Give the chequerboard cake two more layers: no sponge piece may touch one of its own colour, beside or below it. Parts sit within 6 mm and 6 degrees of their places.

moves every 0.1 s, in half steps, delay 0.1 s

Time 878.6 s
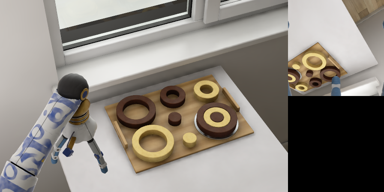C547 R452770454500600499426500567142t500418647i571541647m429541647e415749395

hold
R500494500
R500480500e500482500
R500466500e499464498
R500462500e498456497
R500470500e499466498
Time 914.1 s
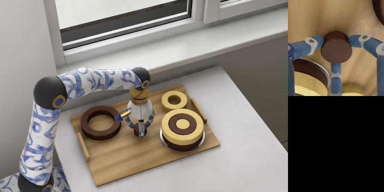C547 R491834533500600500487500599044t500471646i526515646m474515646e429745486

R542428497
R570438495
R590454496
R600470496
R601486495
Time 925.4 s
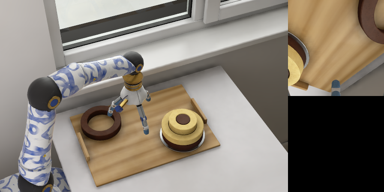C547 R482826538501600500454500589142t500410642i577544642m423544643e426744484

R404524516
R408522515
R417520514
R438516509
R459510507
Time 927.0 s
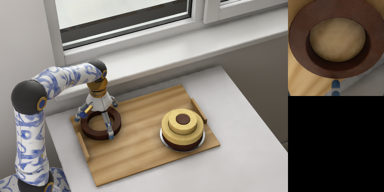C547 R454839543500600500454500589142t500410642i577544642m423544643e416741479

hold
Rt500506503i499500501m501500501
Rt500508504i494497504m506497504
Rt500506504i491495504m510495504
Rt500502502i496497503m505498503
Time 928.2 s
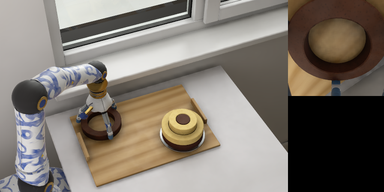C547 R454839543500600500454500589142t500420647i573542645m431540647e416741479

R500484500t500505502
R503466498m509495502
R517444496t500505502
R535432495
R565440491
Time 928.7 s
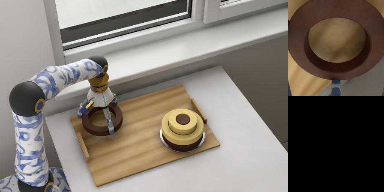C547 R457830542500600500454500589142t500421648i572541646m432539647e415741477

R588454487
R599462485
R599462485
R598464483
R601466483
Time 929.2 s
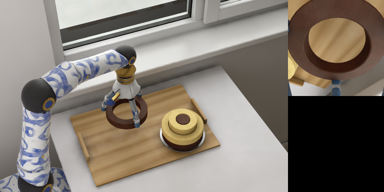C547 R481817538499600500454500589142t500421648i572541646m432539647e422742481

R602474485
R603482484
R605490483
R605498483
R599506485e568544531
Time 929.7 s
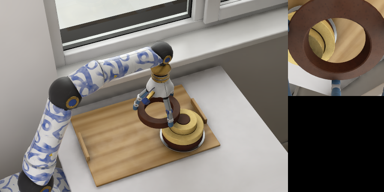C547 R510812534499600500453500588142t500421648i572541646m432539647e439749490

R590510486
R568510489
R545508491
R519504496m508494503
hold
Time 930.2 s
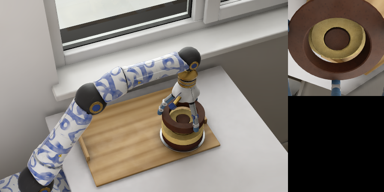C547 R529814531499600500453500588142t500421648i572541646m432539647e456761496

hold
hold
R498504501t501504501m509496503
R497510502t501503501i495498503m508496503
R497516502t501502501i495498502m507497503
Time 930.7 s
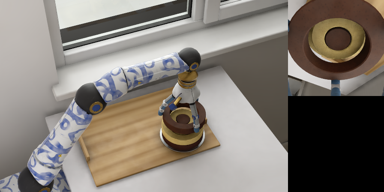C547 R529815531500600500453500589142t500421648i572541646m432538647e456761496

R497520500t501502501i496498502m506497502
R499524498t501502501m505497502
R500524500i497499501
R500522500
R500518500t501503500
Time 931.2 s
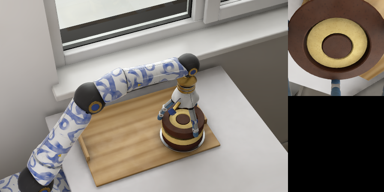C547 R528822531500600500453500588142t500419647i573541646m432539647e455760496

R499512498t501503500
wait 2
Rt501502501m505498501
Rt501502501i497499501m503498501
R500498500t500501500i499500500m501499500
Rt500499500i501500500m499500500
R500498500i501501499m499501500
R500494500t500498500i502501499m498501500
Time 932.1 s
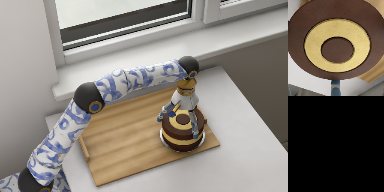C547 R528824531500600500453500589142t500419647i573541645m431539647e455760496

R500480500t500497499i502501498m498501500
R500466500t500493496i505503496m495503497
R500460500i504503497m494504496
R500462500i502502499
R500476500i500500501
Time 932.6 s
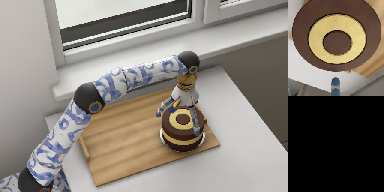C547 R528817531500600500454500589142t500413644i577544642m426542645e455760496

hold
hold
Ri499500500
R497500500t500505503i496498502m502499501
R486502498t500510504i491495504m507496504
R468504496t500512504i490494504m510495504
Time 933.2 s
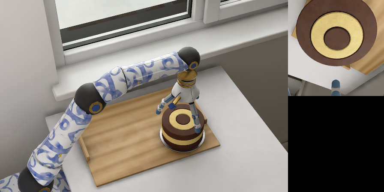C547 R528814531500600500453500589142t500412643i576544643m423544643e455760496

R444504490t500509502i491495502m509495503
R424506485t500504500i491495500m509495501
R408508484t500502500i490494500m510494500
R403510483t500504500i490494500m510494500
R403512483t500509500i489494500m510494500
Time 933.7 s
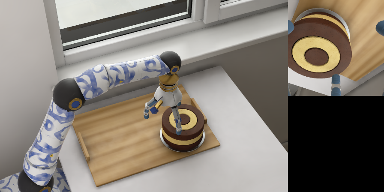C547 R511816528500600500454500589129t500425647i561535647m438536647e440749489

R403512483498502501500t500509500i489494500m510494500
R403514483498510501500t500509500i491495500m510494500
R403518483500518503500t500508500i496498500m504498500
R403520483500526503500t500508500i497499500m504498500
R405520483500532503500t500508499i499499500
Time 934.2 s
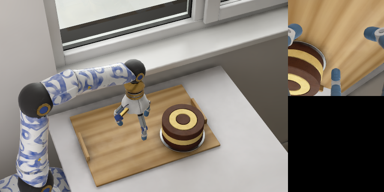C547 R482821523501600501463500593098t500439647i547527647m452528647e416740472

R407520482500536503500t500499500i496497500m504498500
R408522484500536503500t500502500i491495500m509495500
R406524485500536503500t500502500i500501500m501500500
R407524482500534503500t500504500i499500500m501499500
R413524483498532501500t500503500i505502500m496502500
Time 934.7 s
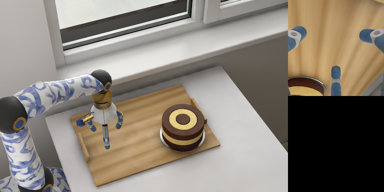C547 R458827518501600500492500600086t500444647i541524647m458524647e405740461

R423524488500530503500i503501500
R451532493500520503500
R478540496500508503500
R494540499
R498534501
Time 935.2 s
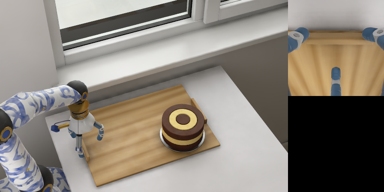C547 R441836515500600500513500599090t500447647i546526647m455526647e398741454

R501518502
hold
hold
hold
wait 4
R508500504
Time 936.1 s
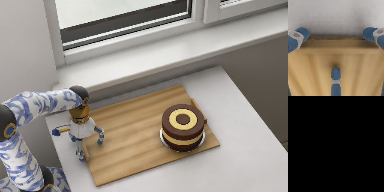C547 R441841515500600500513500599090t500447647i546526647m455526647e400741456

R517500507
R523500508500502500500
R527498511
R541498517
R555498523i499502500
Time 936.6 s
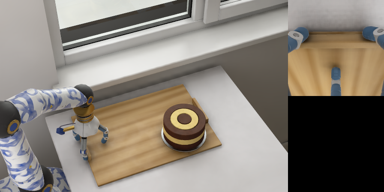C547 R446841517500600500514500599091t500446647i547525647m455526647e402740459

R564498526t500502500
R568498528i498502500
R571500528i498502500
R570500527t500503499
R563500524i498502500
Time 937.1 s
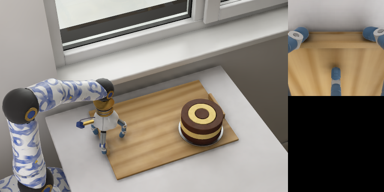C547 R463841524499600500514501599091t500446647i547526647m454526647e414740471

R558500523
R544498518
R530498511t500502500
R513500505
hold
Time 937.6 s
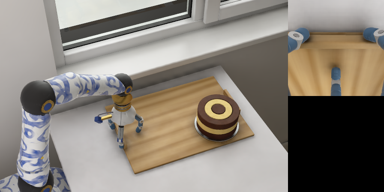C547 R476841529499600500514500599090t500447646i546527647m454526647e423742479

Ri498500500
hold
R500498500t500499501i500501500m497502500
R497486500t500492501i506504500m493504500
R494472499t500484500i513508499m488507500
R489454495t500479499i518511499m486508500
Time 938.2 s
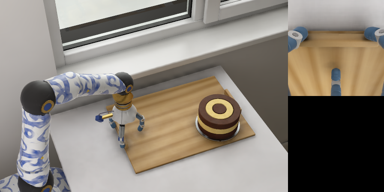C547 R476839529500600500514500599099t500442647i549529647m450529647e422742479

R485438493t500483499i517509499m484509499
R474426491t500488501i513507500m486508500
R465424488
R462428485t500495500
R468434486
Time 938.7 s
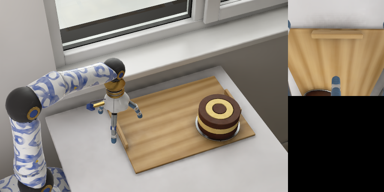C547 R470820527501600500514500599142t500419648i571541646m429541647e414740471

R476452490t500499499
R484470494
R493484497
hold
hold
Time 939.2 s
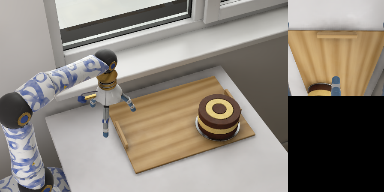C547 R465810525500600500514500599142t500418646i571541646m429541647e409740466

hold
hold
hold
hold
hold
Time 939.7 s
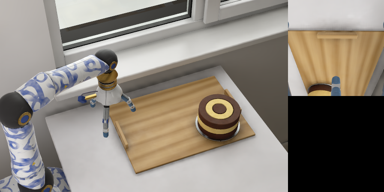C547 R465811525500600500514500599142t500418646i571541646m429541647e409740466

hold
hold
hold
hold
hold
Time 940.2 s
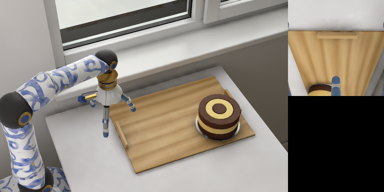C547 R465811525500600500514500599142t500418646i571541646m429541647e409740466

done
